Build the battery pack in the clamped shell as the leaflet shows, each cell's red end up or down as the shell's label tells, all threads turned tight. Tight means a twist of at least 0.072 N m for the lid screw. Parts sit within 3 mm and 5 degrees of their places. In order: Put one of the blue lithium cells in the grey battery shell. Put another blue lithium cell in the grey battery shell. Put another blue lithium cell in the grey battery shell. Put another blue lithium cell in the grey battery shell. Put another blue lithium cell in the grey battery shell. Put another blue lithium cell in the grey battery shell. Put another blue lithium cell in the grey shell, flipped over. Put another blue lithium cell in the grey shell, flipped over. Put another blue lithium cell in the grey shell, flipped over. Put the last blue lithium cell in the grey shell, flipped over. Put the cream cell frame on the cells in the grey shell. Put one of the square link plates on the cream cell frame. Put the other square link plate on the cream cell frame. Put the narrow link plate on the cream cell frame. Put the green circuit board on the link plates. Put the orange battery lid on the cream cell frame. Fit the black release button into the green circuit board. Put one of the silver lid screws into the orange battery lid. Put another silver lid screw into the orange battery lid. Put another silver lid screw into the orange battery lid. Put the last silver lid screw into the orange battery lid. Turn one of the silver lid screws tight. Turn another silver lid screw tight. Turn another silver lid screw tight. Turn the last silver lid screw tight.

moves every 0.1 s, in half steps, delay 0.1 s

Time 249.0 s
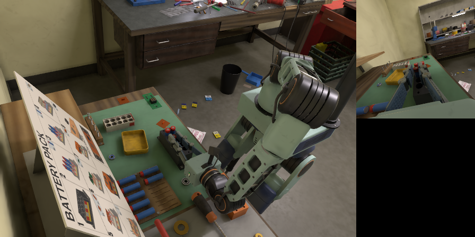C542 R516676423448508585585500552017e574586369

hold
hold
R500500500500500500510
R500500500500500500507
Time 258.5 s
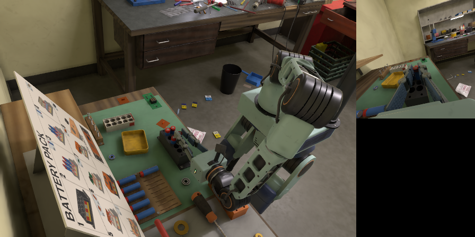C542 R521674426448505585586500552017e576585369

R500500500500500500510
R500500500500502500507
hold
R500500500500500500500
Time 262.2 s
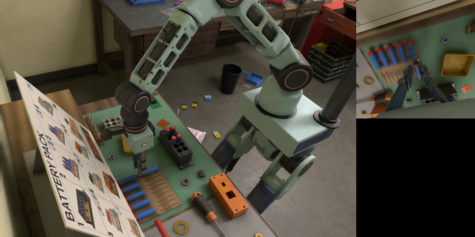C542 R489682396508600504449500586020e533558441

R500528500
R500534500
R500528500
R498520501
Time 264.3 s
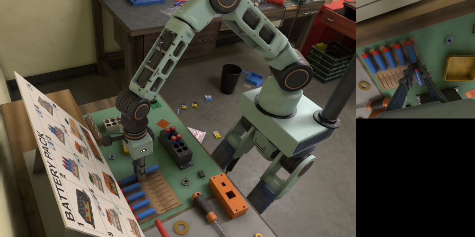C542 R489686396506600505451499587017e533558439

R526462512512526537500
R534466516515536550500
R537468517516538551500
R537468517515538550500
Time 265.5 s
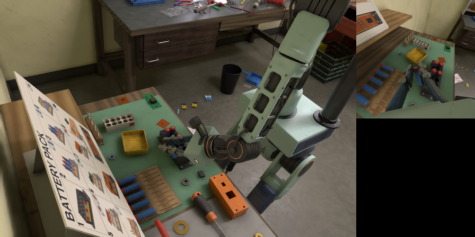C542 R511665408436551558552472581017e578551392

R542468521517542556500
R542468521517542556500
R534488516515534545500
R525516513512524533500
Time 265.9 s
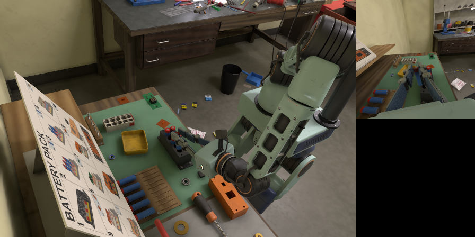C542 R519658412443518580581493559017e581566378

R514530507506514517500
R507532503502506506500
R501522502
hold
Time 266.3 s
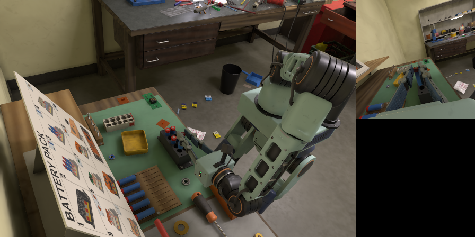C542 R522663413449508586586500551017e580576372

hold
R500502500
R500506500
R500510500
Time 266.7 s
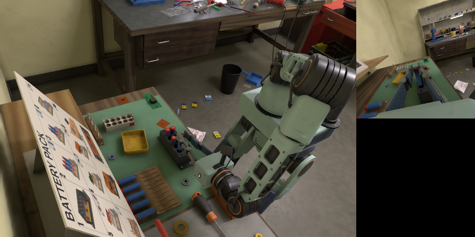C542 R522664413449509585586500551017e580576372

R500512500
R500514500
R500516500
R500514500
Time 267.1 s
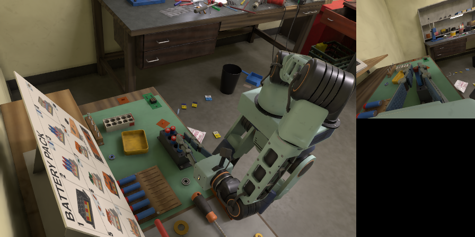C542 R522667413449508586586500551017e579579371

R502514499499498498500
hold
hold
hold
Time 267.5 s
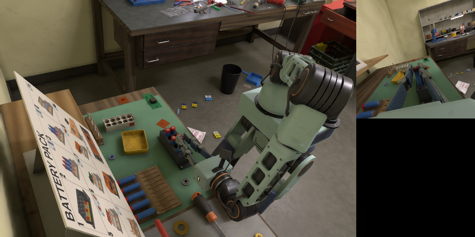C542 R522667414448507585585500552017e579580370

R501504497
R501496497
R501490497
R501484497
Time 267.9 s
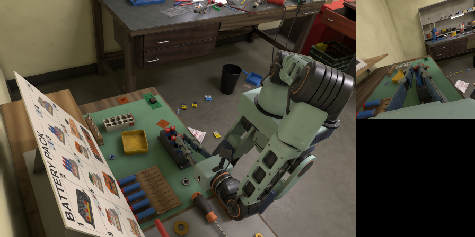C542 R522667413448509585585500552017e579578371

hold
R500496500
hold
hold
R499504503503500501500
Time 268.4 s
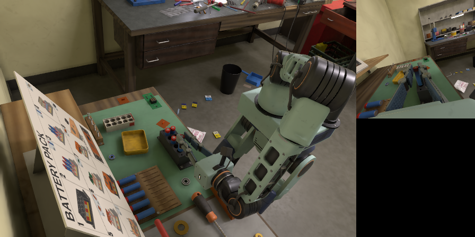C542 R522665413448509585585500552017e580576372

R499508503
R498512501502500499500
R500512500
R500512500
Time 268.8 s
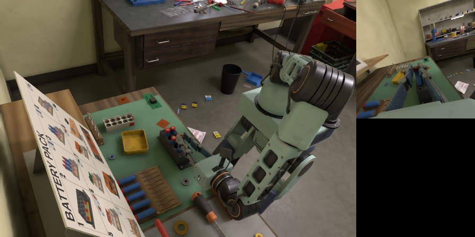C542 R522667414448508585585499552017e579579371

R500512500
R500512500
R502512499
hold
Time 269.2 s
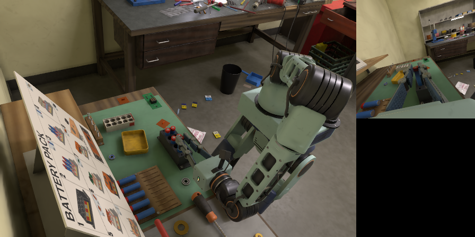C542 R522668414448506585585499552017e579580370

hold
R502504496
R502496496
R503490498
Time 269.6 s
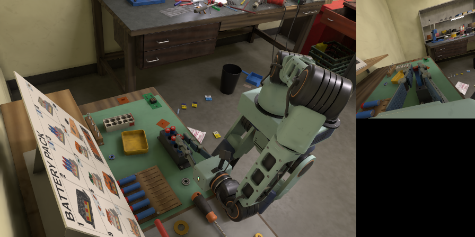C542 R522668414448507585585499552017e579579370

R502486499
R500490500
hold
hold
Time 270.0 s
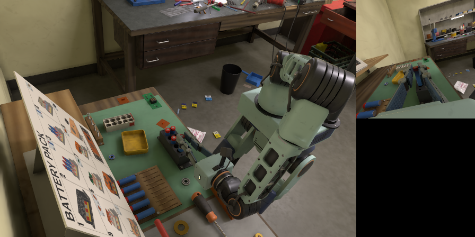C542 R522666414448508585585499552017e579577371

hold
R500502500504500502500
R500504500506500506500
R499506498507500507500
R500506500506500506500
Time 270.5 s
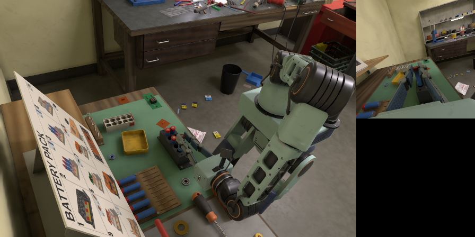C542 R522666414448504585585500552017e580581369

R500508500504500502500
R500510500
R500512500
R501512502
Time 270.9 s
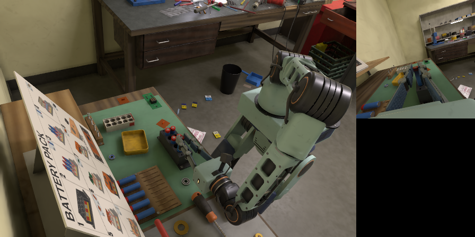C542 R522668413448501585585500552017e579584368

R500510500
hold
R500500500
hold
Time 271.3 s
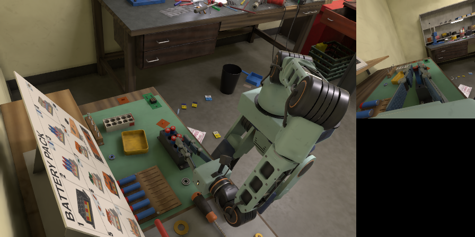C542 R522670413448501585585500552017e579585368

hold
R500508500
R500518500
R500522500
R500522500
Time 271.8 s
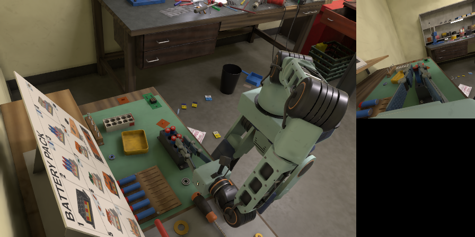C542 R522672413448501586586500552017e579588367

hold
R500504500
hold
hold
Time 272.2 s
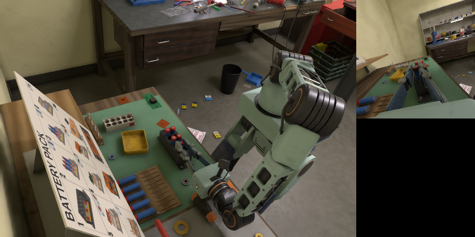C542 R522674414448501585585500552017e579589367

R500500500500502500510
R500500500500502500507
hold
hold
hold
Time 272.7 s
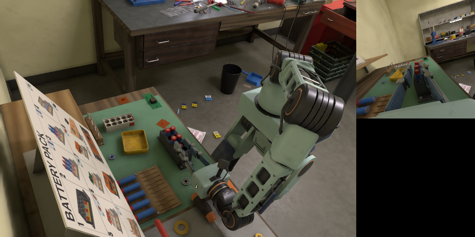C542 R522674414449501586586500551024e578590367

hold
R500488500
R500474500500500500496
R493458497492504503500
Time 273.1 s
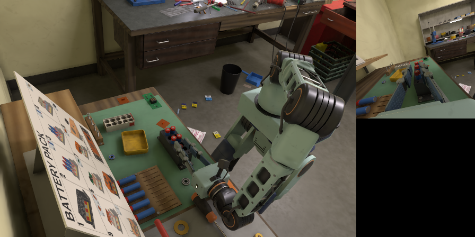C542 R522673414449501586586500551024e579587367

R486450493483512504500
R474468488468524509500
R462496481455534512500
R457516480449540513500
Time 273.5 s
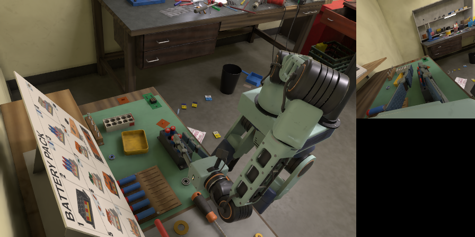C542 R518665412460515590591512539020e573575375

R454522480448540514500
R454522480446540516500
R455522479446540516500
R457522478446538513500
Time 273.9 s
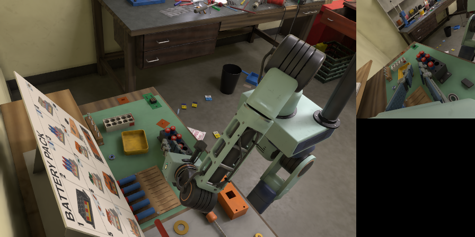C542 R508670407484548586595530501020e561569384

R456522476445538514500
R454522477443540515500
R454522477446540516500
R452522476446540516500
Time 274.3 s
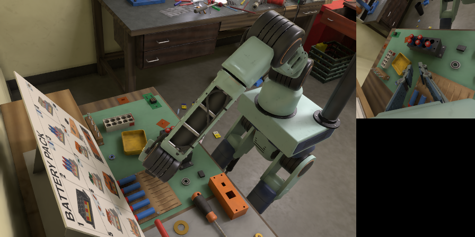C542 R499675402500578563586532460020e553562396

R453520475445538514500
R455520479445538514500
R457518478448538514500
R464516480454532513500
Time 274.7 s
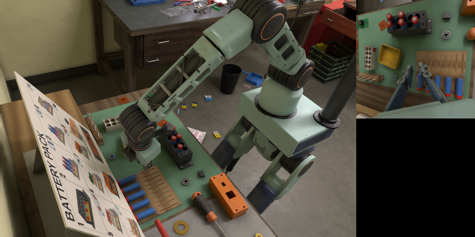C542 R489679397504596527566517427020e546557410

R469512484462526510500
R479508490474518507500
R490506495485510502500
R495504496492504503500
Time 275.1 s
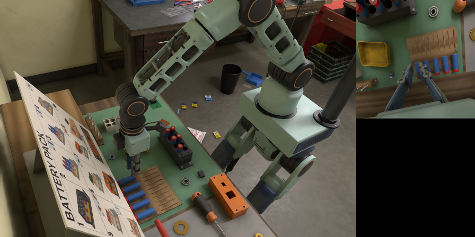C542 R483682393501600502552502414020e543554418

hold
R502500499500500500500
hold
R501502502
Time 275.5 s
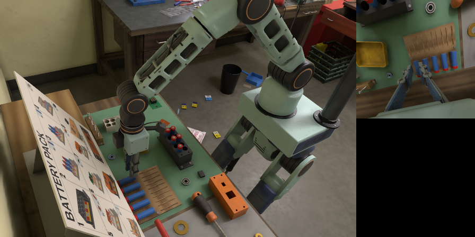C542 R483682393500600500551500414020e543554418

R503508501
R504516500
R504526500
R504532500
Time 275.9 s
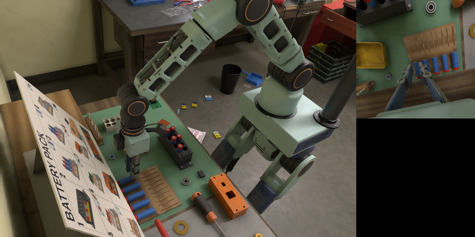C542 R484685393500600500551500414020e542556418

R502530499
R499520498
R500510500
hold
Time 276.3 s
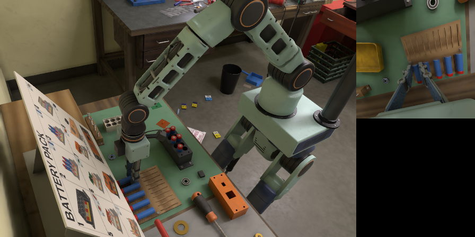C542 R484690393500600500551500414020e540558417

hold
R500500500500500500489
hold
hold
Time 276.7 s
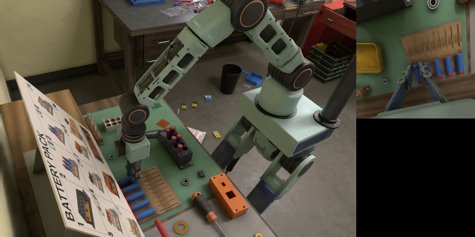C542 R484690393500600500551500414018e540558417

hold
hold
hold
R500488500
R504478502
